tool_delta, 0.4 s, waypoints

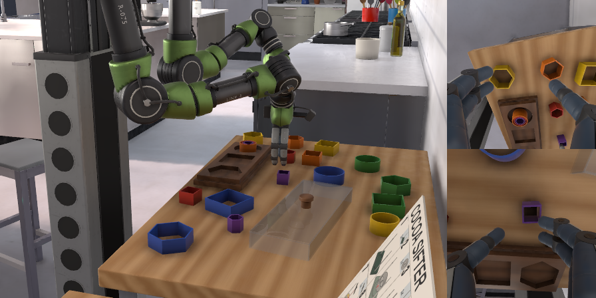R 149 446 1394, -1 100 1, -17 1 -99, 44, tips 0 -31 145, 12 30 146, -12 30 146. L 168 366 1768, 0 100 0, 84 0 -54, 74, tips 0 46 146, 12 -45 147, -12 -45 147. Base. Camera 1336, 0 29 96, 100 0 0

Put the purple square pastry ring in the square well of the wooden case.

R511519507500501508501t500500500i500500500m500500500 L500500500500500500499t500500500i500500500m500500500 B500500500
